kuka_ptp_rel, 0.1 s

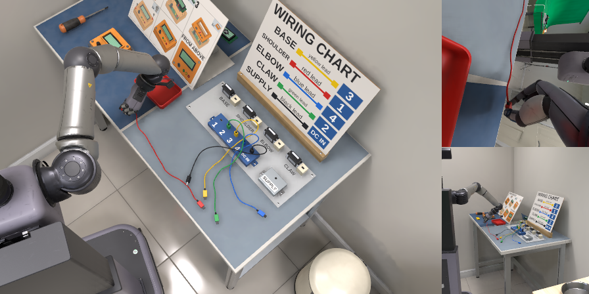R joints 105 15 -43 82 -123 97 -58, 378 -320 39, 36 54 -76, -83 56 0, 2, tips 13 29 104, 14 51 105, 6 37 53, -8 34 48. Torso joints 809. Base. Camera -395 -319 1286, 38 -18 -91, -38 -93 2

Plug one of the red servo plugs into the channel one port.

PTP_REL {A1 2.37, A2 -0.55, A3 -2.57, A4 0.76, A5 -4.82, A6 1.78, A7 -4.23}
GRIP(0.0)
SET_middle({middle_x 0.0, middle_y -0.8, middle_z 1.3})
